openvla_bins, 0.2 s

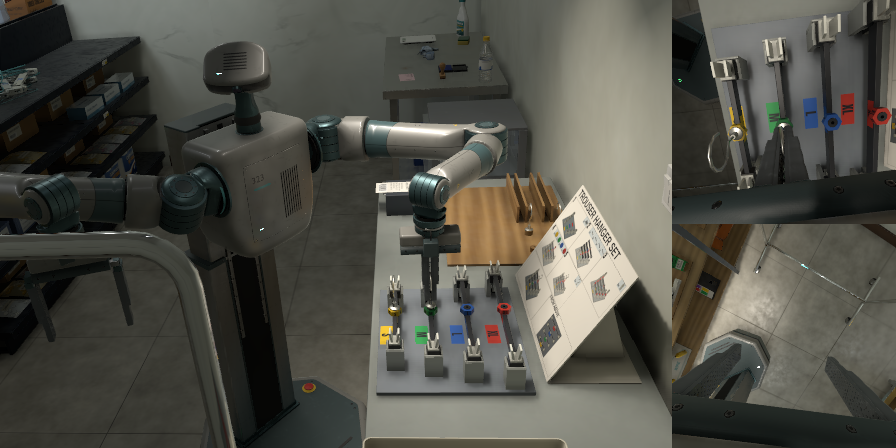R -454 187 1204, 7 88 46, -96 18 -20, 128. L 215 158 1481, 8 88 47, 100 -5 -8, 3. Base. Camera 974, -8 -88 -47

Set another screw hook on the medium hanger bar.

128 128 128 128 128 128 255 128 128 128 130 149 139 1 128 128 128
